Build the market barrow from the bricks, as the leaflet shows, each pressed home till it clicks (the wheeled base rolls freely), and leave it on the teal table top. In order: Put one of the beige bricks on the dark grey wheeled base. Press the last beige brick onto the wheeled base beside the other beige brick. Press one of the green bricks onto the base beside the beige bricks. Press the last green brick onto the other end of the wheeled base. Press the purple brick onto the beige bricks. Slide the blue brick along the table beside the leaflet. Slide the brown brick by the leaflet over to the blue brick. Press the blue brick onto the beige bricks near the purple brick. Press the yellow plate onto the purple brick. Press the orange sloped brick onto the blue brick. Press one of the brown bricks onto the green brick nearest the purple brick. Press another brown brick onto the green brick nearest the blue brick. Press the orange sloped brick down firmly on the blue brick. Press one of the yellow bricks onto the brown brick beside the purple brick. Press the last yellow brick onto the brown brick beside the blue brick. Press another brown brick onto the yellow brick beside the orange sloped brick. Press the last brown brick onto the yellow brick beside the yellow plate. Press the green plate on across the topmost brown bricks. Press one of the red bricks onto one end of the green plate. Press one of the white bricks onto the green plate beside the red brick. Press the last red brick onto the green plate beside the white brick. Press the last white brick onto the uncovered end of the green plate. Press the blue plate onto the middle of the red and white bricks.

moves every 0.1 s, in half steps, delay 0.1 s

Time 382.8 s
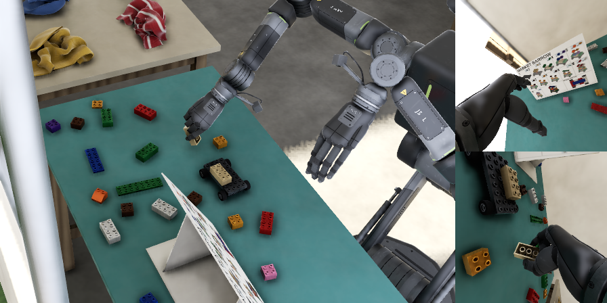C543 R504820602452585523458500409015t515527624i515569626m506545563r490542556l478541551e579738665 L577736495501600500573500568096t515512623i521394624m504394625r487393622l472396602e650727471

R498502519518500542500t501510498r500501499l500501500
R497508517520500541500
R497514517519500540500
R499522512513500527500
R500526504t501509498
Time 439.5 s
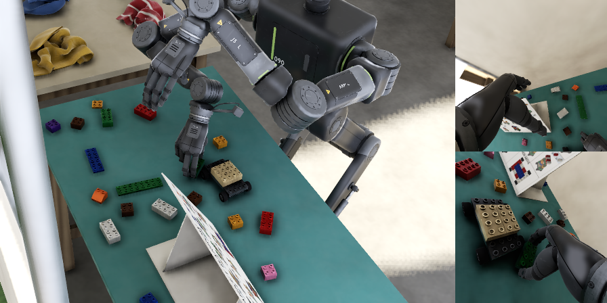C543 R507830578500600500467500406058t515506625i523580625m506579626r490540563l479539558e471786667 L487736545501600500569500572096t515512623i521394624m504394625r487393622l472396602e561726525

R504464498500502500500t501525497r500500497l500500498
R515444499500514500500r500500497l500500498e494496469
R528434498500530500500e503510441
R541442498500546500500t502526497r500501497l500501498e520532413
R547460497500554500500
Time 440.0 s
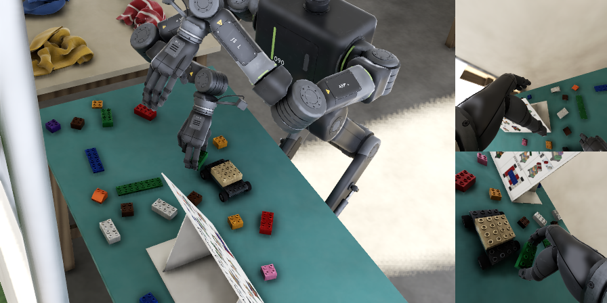C543 R509822578500600500461500408058t515505625i524579625m507578625r490540560l479540554e470786661 L487736545501600500569500572096t515512623i521394624m504394625r487393622l472396602e561726525

R543476497500548500500
R537484498502536499500m499488497r499501499l500501498e520506417
R531488496502528499500e483444408
R527488496501528502500e456382390
R523490498501530502500r500502499e464358384
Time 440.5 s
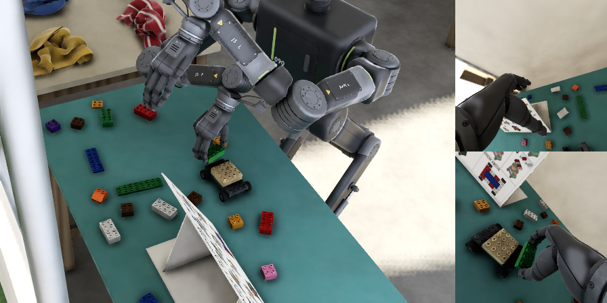C543 R519815577501600500429501430058t515505624i524579625m506578625r490541557l478541551e475789639 L487736545501600500569500572096t515512623i521394624m504394625r487393622l472396602e561726525

R521492501503530501500e486370396
R515494504503520501500e500420436
Re502466472
hold
hold
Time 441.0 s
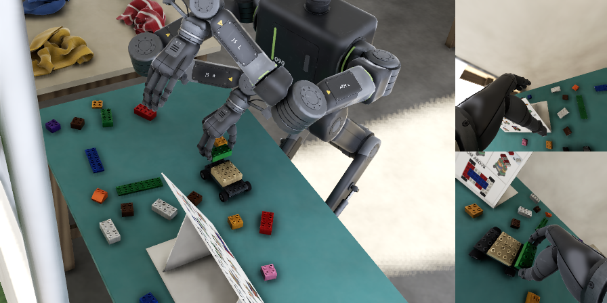C543 R523813577500600500417500445058t515505624i523579625m506578625r490543556l478541551e471764619 L487736545500600500569500572096t515512623i521394624m504394625r487393622l472396602e561726525

hold
R498512496500498500500e496488502
R497524493500496500500e493478499
R497528493e495478498
R499526498e498486496
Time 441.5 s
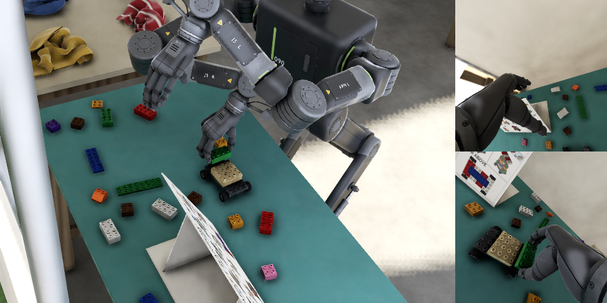C543 R522815577500600500417500444058t515505624i523579625m506578625r490543556l478541551e470762619 L487736545501600500569500572096t515512623i521394624m504394625r487393622l472396602e561726525

R502518499e501488493
R504512498e502490490
R504508498e501494493
R503508501
R503508501
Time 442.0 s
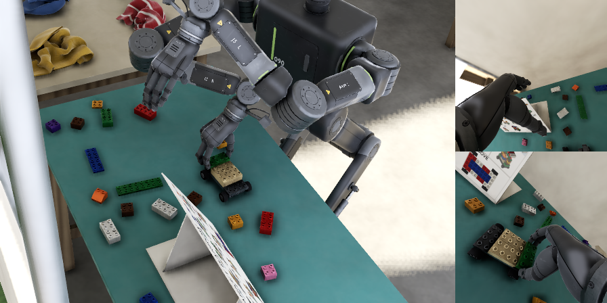C543 R522821576500600500418500443058t515505624i523579625m506578625r490543556l478541551e470760617 L487736545501600500569500572096t515512623i521394624m504394625r487393622l472396602e561726525

R503510501
R503510501
R502514504t500526498i499488498m500488497
hold
hold
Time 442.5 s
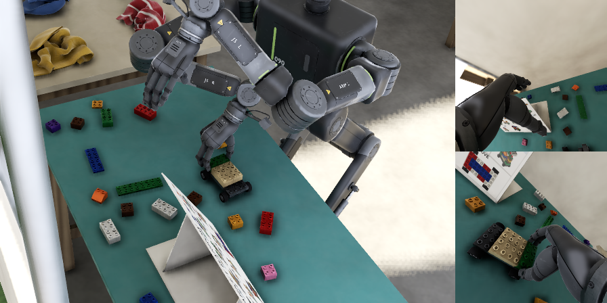C543 R522822576500600499418500443058t515505624i523578625m506578625r490543556l478541551e470760617 L487736545500600500569500572096t515512623i521394624m504394625r487393622l472396602e561726525

hold
hold
R502516504t502538494i499483497m500484496
R503522505t503542492i499481497m500482495
R503526505i499481496m500481494
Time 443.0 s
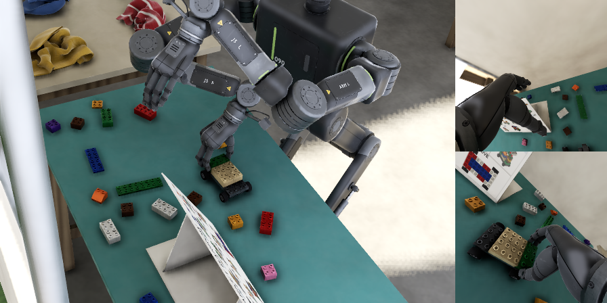C543 R522823576500600499418500443057t515505624i524578625m506578625r490543556l478541551e470761617 L487736545501600500569500572096t515512623i521394624m504394625r487393622l472396602e561727525

R501526506i498480496
hold
R501524506m499481495
hold
hold
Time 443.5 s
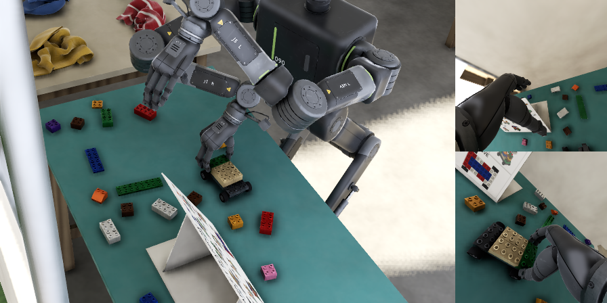C543 R522823576500600499418500443057t515505624i523577625m507577624r490543556l478541551e470761618 L487736545500600500569500572096t515512623i521394624m504394625r487393622l472396602e561726525

R502510504t501522499i499490499m500490498
R503500501t501500500i500500501m500499500
R502498499t500499500i500501500m500501500
Rt500499500i500501500m500501500
R503498501t500499500i500502500m500502500
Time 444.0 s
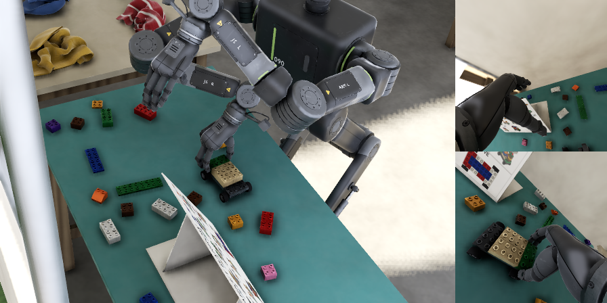C543 R522823576500600500418500443061t515502624i524579625m507579624r490543556l478541551e470761618 L487736545501600500569499572096t515512623i521394624m504394625r487393622l472396602e561727525

R503494501t500499500i500503500m500503500e500490496
R503480501t500494500i500511500m500512500r500499504l500500502e499470489
R498462501t500499500i500507500m500507500l500499503e493448490
R476450505500492500500t500497500i500509500m500509501r500497505l501498506e475434521
R449446509500482500500t500501500r500497504e453430565
